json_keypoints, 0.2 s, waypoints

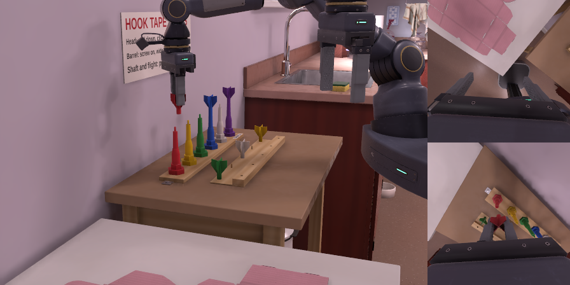R 644 -220 1044, -1 0 -100, 24 -97 0, 21. L 431 271 1139, 0 0 -100, 0 -100 0, 110. Camera 781 1034 1266, -17 -95 -26, -98 18 0
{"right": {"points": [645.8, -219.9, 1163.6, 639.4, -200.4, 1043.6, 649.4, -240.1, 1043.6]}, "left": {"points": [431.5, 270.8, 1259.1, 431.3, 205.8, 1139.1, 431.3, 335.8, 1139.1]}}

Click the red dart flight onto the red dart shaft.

{"right": {"points": [655.2, -212.5, 1157.8, 652.2, -202.8, 1037.8, 657.1, -222.2, 1037.7]}, "left": {"points": [431.2, 270.4, 1259.3, 431.0, 205.5, 1139.2, 431.0, 335.5, 1139.3]}}
